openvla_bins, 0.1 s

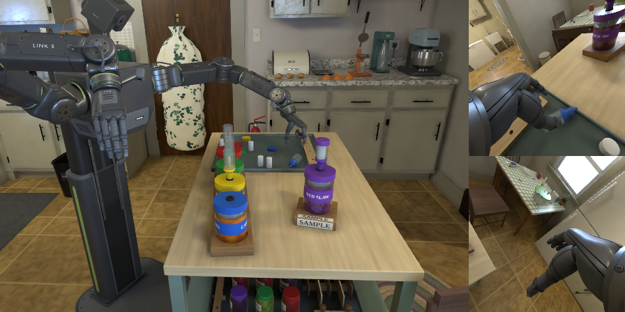R -242 -25 737, 3 92 39, 32 37 -87, 81, tips 13 -10 103, 18 89 104, 3 90 105, -11 90 102, -24 88 86. L 238 -52 1344, -15 99 6, -88 -16 45, 33, tips 12 -8 104, 13 -71 105, 5 -37 62, -8 -34 55, -18 -33 50. Base. Camera 1447, -2 -92 -39

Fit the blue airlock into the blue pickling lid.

128 128 128 128 128 128 255 128 128 128 128 128 128 128 128 128 128 128 128 128 128 128 129 133 131 128 128 128 109 128 128 128 128 128 128 128 128 128 128 128 128 128 128 128 128 128 128
